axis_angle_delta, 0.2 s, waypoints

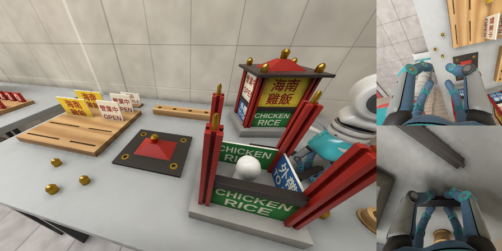R 444 -242 13, 1 0 -100, -18 -98 0, 28, tips 0 -20 123, 21 0 123, 0 22 123, -21 0 123. L 264 400 318, -1 -1 -100, 83 56 -1, 36, tips 0 25 123, 25 0 123, 0 -25 123, -25 0 123. Base. Head 15 35. Camera 162 23 308, 79 21 -57, 26 -97 0

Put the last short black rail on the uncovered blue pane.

right position: 0.0 0.0 0.0; gripper: 2.0; thumb: 0.0 0.2 0.0; index: -0.6 0.0 0.0; middle: 0.0 -0.6 0.0; ring: 0.2 0.0 0.0
left position: 0.0 0.0 0.0; gripper: 3.6; thumb: 0.0 0.0 0.0; index: 0.0 0.0 0.0; middle: 0.0 0.0 0.0; ring: 0.0 0.0 0.0
base: 0.0 0.0 0.0
head: -0.1 0.0
